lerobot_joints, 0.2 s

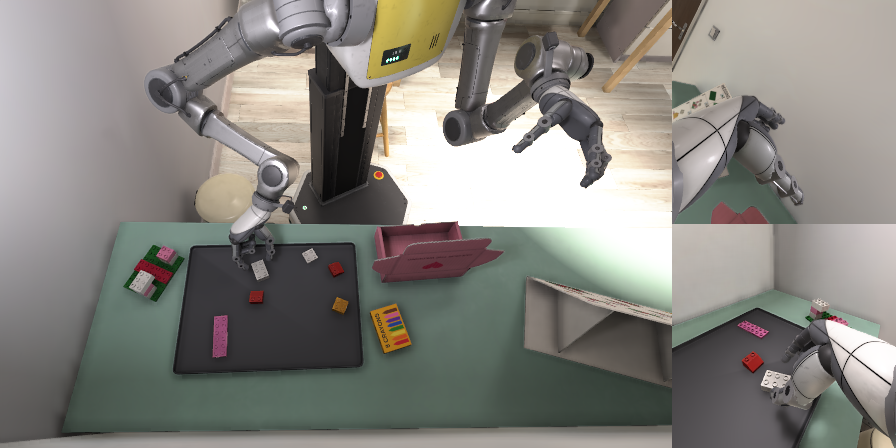R joints -36 48 -20 133 -21 -86 146, 302 -498 57, 51 -6 -86, -11 -99 0, 28, tips 14 20 134, 17 82 136, 7 47 80, -11 43 71. L joints 20 -7 2 144 -162 82 -113, 525 15 441, 47 -86 -20, -88 -46 -10, 104, tips 9 10 133, 25 -112 135, 6 -113 135, -11 -113 131. Torso joints 778. Base. Camera 677 -520 943, -38 25 -89, 47 88 5
{"right_j1.pos": -35.5, "right_j2.pos": 48.1, "right_j3.pos": -19.7, "right_j4.pos": 132.9, "right_j5.pos": -20.9, "right_j6.pos": -85.8, "right_j7.pos": 146.3, "right_grip.pos": 27, "right_thumb_x.pos": 13.6, "right_thumb_y.pos": 19.9, "right_thumb_z.pos": 133.8, "right_index_x.pos": 16.8, "right_index_y.pos": 81.7, "right_index_z.pos": 135.6, "right_middle_x.pos": 6.7, "right_middle_y.pos": 46.7, "right_middle_z.pos": 80.1, "right_ring_x.pos": -10.9, "right_ring_y.pos": 43.0, "right_ring_z.pos": 71.2, "left_j1.pos": 20.2, "left_j2.pos": -6.8, "left_j3.pos": 2.4, "left_j4.pos": 143.9, "left_j5.pos": -162.0, "left_j6.pos": 81.6, "left_j7.pos": -112.6, "left_grip.pos": 100, "left_thumb_x.pos": 8.8, "left_thumb_y.pos": 9.9, "left_thumb_z.pos": 133.1, "left_index_x.pos": 24.9, "left_index_y.pos": -112.5, "left_index_z.pos": 134.8, "left_middle_x.pos": 6.5, "left_middle_y.pos": -112.5, "left_middle_z.pos": 135.3, "left_ring_x.pos": -11.4, "left_ring_y.pos": -113.3, "left_ring_z.pos": 131.3, "t1.pos": 778.3, "forward.pos": 0.0, "left.pos": 0.0, "turn_left.pos": 0.0}

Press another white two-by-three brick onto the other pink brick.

{"right_j1.pos": -35.4, "right_j2.pos": 47.9, "right_j3.pos": -19.8, "right_j4.pos": 132.5, "right_j5.pos": -21.0, "right_j6.pos": -85.6, "right_j7.pos": 146.3, "right_grip.pos": 27, "right_thumb_x.pos": 13.4, "right_thumb_y.pos": 20.1, "right_thumb_z.pos": 133.7, "right_index_x.pos": 16.7, "right_index_y.pos": 81.6, "right_index_z.pos": 135.6, "right_middle_x.pos": 6.6, "right_middle_y.pos": 46.7, "right_middle_z.pos": 80.2, "right_ring_x.pos": -10.9, "right_ring_y.pos": 43.0, "right_ring_z.pos": 71.3, "left_j1.pos": 20.2, "left_j2.pos": -6.8, "left_j3.pos": 2.3, "left_j4.pos": 143.9, "left_j5.pos": -162.0, "left_j6.pos": 81.5, "left_j7.pos": -112.6, "left_grip.pos": 100, "left_thumb_x.pos": 8.8, "left_thumb_y.pos": 9.9, "left_thumb_z.pos": 133.1, "left_index_x.pos": 24.9, "left_index_y.pos": -112.5, "left_index_z.pos": 134.8, "left_middle_x.pos": 6.5, "left_middle_y.pos": -112.5, "left_middle_z.pos": 135.3, "left_ring_x.pos": -11.4, "left_ring_y.pos": -113.3, "left_ring_z.pos": 131.3, "t1.pos": 778.3, "forward.pos": 0.0, "left.pos": -0.2, "turn_left.pos": 0.0}
